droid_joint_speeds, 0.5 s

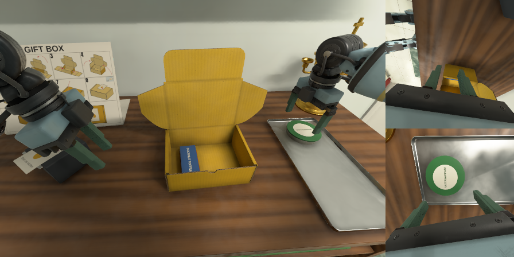R joints 127 53 -90 73 -88 95 -78, 595 -429 91, 0 -1 -100, -99 -13 0, 110. L joints 152 45 -108 111 -59 69 -33, 467 142 163, -2 -34 -94, 100 -5 0, 40. Torso joints 339. Base. Head -8 41. Camera 219 -12 428, 74 -11 -66, -14 -99 0

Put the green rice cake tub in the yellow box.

[-0.21, -0.03, -0.07, -0.10, -0.04, -0.26, -0.08, 0.00, -0.01, 0.00, -0.01, 0.00, -0.01, -0.01, 0.00, 0.63, 0.005, 0.000, 0.000, 0.000, 0.00, 0.00]
